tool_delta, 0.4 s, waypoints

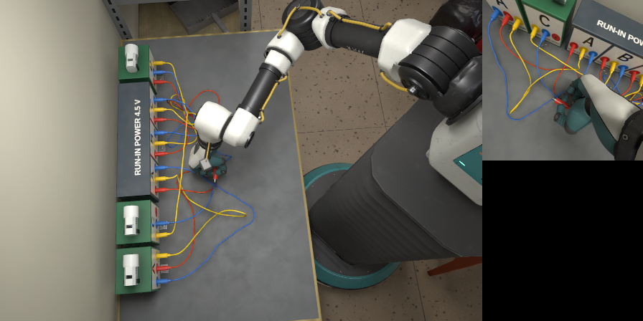R -66 1011 263, 47 84 -28, -88 48 -4, 0, tips 21 36 105, 18 56 108, 7 45 63, -10 43 56, -22 41 51. Base. Camera 1094, 0 96 29, 100 0 0

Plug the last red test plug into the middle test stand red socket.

R527523494486518530500t502514492i503487492m500500501r500500500l501499501 B500500500
